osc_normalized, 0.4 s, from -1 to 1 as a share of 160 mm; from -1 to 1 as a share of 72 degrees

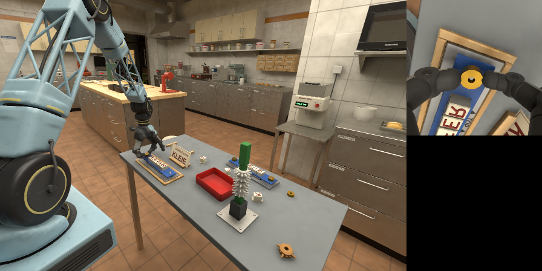R 591 304 835, 2 1 -100, 99 14 2, 24, tips 0 -28 158, 30 100 174, 0 19 160, -30 101 173. Camera 30 -464 1313, 76 53 -37, 58 -81 2

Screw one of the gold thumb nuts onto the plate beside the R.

[-0.127, 0.079, -0.011, -0.002, -0.014, 0.000, 0.63, 0.000, -0.014, 0.001, 0.000, 0.000, 0.000, 0.000, 0.021, -0.003, 0.000, 0.000, 0.000]
